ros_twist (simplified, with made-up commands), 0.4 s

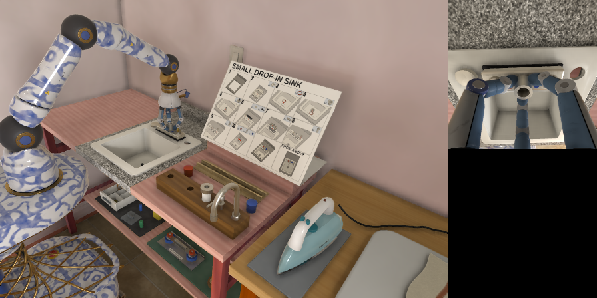R 559 -73 769, -2 -1 -100, -53 -85 2, 19, tips 0 -16 145, 16 9 145, -16 9 146. Base. Camera -181 -942 1340, 68 53 -51, 65 -76 6

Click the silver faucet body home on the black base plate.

twist: {linear: {x: -0.001, y: 0.000, z: 0.010}, angular: {x: 0.00, y: 0.00, z: 0.00}}
gripper: {position: 0.031}
thumb: {thumb_x: 0.000, thumb_y: -0.060, thumb_z: 0.025}
index: {index_x: 0.072, index_y: 0.042, index_z: 0.041}
middle: {middle_x: -0.076, middle_y: 0.044, middle_z: 0.042}
cmd_vel: {linear: {x: 0.000, y: 0.000}, angular: {z: 0.000}}
